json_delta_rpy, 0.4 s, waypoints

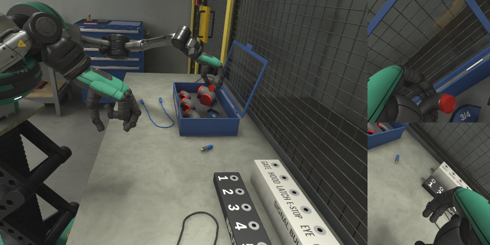R 466 -165 195, 0 1 -100, 90 43 0, 38, tips 16 20 124, 23 74 125, 6 73 125, -10 40 66, -21 39 60. L 654 347 141, 12 15 -98, -94 -31 -16, 18, tips 14 -36 122, 25 -68 126, 6 -69 127, -10 -43 56, -22 -42 51. Base. Camera 684 -641 462, -12 89 -45, 99 16 5

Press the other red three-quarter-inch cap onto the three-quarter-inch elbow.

{"right": {"position": {"x": -0.1, "y": -0.3, "z": 0.1}, "thumb": {"thumb_x": -0.3, "thumb_y": -0.3, "thumb_z": 0.0}, "index": {"index_x": -0.1, "index_y": 0.0, "index_z": 0.1}, "middle": {"middle_x": 0.7, "middle_y": 0.1, "middle_z": 0.0}, "ring": {"ring_x": 0.0, "ring_y": 0.1, "ring_z": -0.4}, "little": {"little_x": 0.2, "little_y": -0.1, "little_z": 0.0}}, "left": {"position": {"x": 2.7, "y": 7.5, "z": -0.5}, "rotation": {"roll": -2.3, "pitch": -0.4, "yaw": 2.0}, "grip": 0.03, "thumb": {"thumb_x": 3.2, "thumb_y": -28.9, "thumb_z": -13.8}, "index": {"index_x": -2.7, "index_y": 17.5, "index_z": -5.4}, "middle": {"middle_x": 0.1, "middle_y": 16.6, "middle_z": -6.2}, "ring": {"ring_x": -0.1, "ring_y": -0.2, "ring_z": -0.1}, "little": {"little_x": 0.5, "little_y": 0.4, "little_z": 0.3}}, "base": {"forward": 0.0, "left": -0.2, "turn_left": 0.0}}
